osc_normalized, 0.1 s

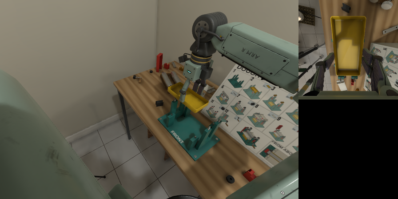R 626 185 1006, 0 0 -100, 96 -26 0, 76. Base. Head 41 44. Camera 219 54 1352, 55 47 -69, 65 -76 0

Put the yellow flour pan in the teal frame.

[-0.023, -0.078, 0.001, 0.022, -0.006, 0.002, -0.13, 0.000, 0.000, 0.000, 0.000, 0.000]
